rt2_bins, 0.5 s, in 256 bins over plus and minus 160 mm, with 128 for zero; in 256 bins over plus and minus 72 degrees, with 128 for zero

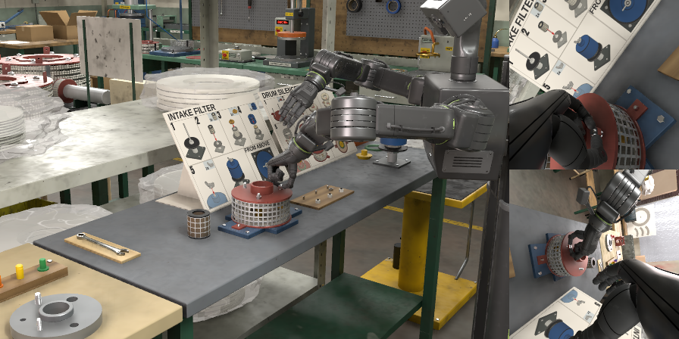R 491 -125 232, 53 -8 -84, 16 99 0, 72, tips 13 -3 104, 18 82 105, 4 81 105, -11 82 102, -23 82 89. L 506 60 86, 10 16 -98, -84 54 0, 2, tips 14 -29 90, 15 -51 90, 5 -36 58, -8 -34 52, -18 -33 47. Base. Camera 389 1690 614, 11 -95 -28, -99 -12 1

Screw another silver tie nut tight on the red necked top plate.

0 128 128 128 128 128 128 27 128 128 128 128 128 128 128 128 128 128 128 128 128 128 128 129 127 128 128 128 54 255 126 136 134 126 122 133 128 128 125 128 128 126 128 127 126 128 128 128
